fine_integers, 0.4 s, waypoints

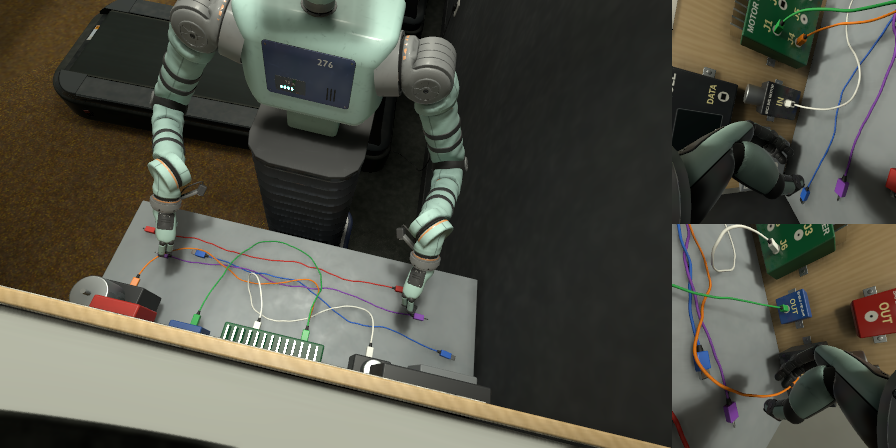R 398 -284 117, 14 -38 -92, 95 32 1, 25, tips 13 20 104, 20 58 105, 5 58 105. L 396 357 144, 12 39 -91, -96 29 -1, 25, tips 13 -21 105, 20 -59 106, 5 -58 106. Base. Camera 625 134 960, -42 -1 -91, -21 97 9
39755,-28383,11738,16185,22602,-3275,2533,1271,2033,10432,1966,5838,10535,524,5814,10538,39584,35701,14411,-16647,22292,3458,2519,1297,-2062,10458,2021,-5861,10589,527,-5820,10572,0,0,0

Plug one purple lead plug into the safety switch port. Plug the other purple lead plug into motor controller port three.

40014,-31446,6923,19667,20950,-3307,2566,1322,1963,10391,2035,5909,10513,511,5861,10549,40282,39686,7395,-19586,21034,3322,2564,1343,-1992,10455,2019,-5914,10588,598,-5832,10570,-15,1,1
